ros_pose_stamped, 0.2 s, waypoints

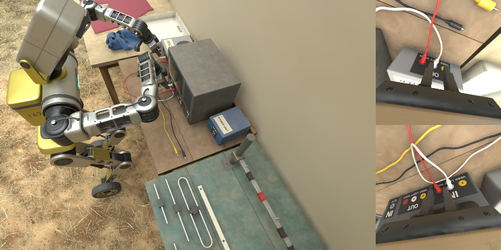R 494 54 884, 44 -3 -90, 9 100 1, 22. L 509 312 883, 42 8 -91, -20 98 0, 22. Base. Camera 315 -667 1732, 22 46 -86, 95 -31 7
right_pose: {position: {x: 0.4941, y: 0.0543, z: 0.8837}, orientation: {x: 0.045, y: 0.974, z: -0.006, w: 0.224}}
right_gripper: {position: 0.0223}
left_pose: {position: {x: 0.5088, y: 0.3123, z: 0.8829}, orientation: {x: -0.101, y: 0.971, z: 0.021, w: 0.216}}
left_gripper: {position: 0.0223}
base: {forward: 0.0000, left: 0.0000, turn_left: 0.000}

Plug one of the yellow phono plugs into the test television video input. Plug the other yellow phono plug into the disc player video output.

right_pose: {position: {x: 0.4878, y: 0.0154, z: 0.8837}, orientation: {x: 0.120, y: 0.968, z: -0.027, w: 0.221}}
left_pose: {position: {x: 0.4941, y: 0.3139, z: 0.8829}, orientation: {x: -0.180, y: 0.960, z: 0.041, w: 0.210}}
base: {forward: 0.0002, left: 0.0000, turn_left: 0.000}
